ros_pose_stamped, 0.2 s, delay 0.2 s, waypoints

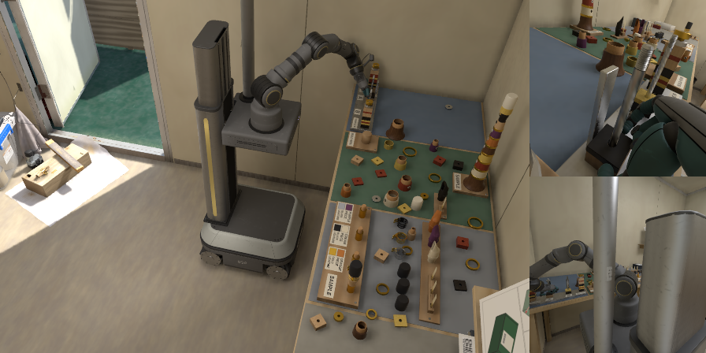R 461 326 29, 49 8 -87, 16 -99 0, 26, tips 13 12 91, 13 65 92, 5 37 53. Base. Camera 447 -1571 1318, -17 69 -70, 97 25 1
pose: {position: {x: 0.4612, y: 0.3257, z: 0.0288}, orientation: {x: -0.963, y: -0.078, z: -0.256, w: 0.019}}
gripper: {position: 0.0260}
thumb: {thumb_x: 0.0133, thumb_y: 0.0123, thumb_z: 0.0908}
index: {index_x: 0.0133, index_y: 0.0645, index_z: 0.0916}
middle: {middle_x: 0.0054, middle_y: 0.0374, middle_z: 0.0530}
base: {forward: 0.0000, left: 0.0000, turn_left: 0.000}

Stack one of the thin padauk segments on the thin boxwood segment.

pose: {position: {x: 0.4612, y: 0.3256, z: 0.0422}, orientation: {x: -0.963, y: -0.078, z: -0.256, w: 0.019}}
gripper: {position: 0.0288}
thumb: {thumb_x: 0.0133, thumb_y: 0.0113, thumb_z: 0.0908}
index: {index_x: 0.0125, index_y: 0.0678, index_z: 0.0908}
middle: {middle_x: 0.0054, middle_y: 0.0372, middle_z: 0.0616}
base: {forward: -0.0010, left: 0.0007, turn_left: 0.000}
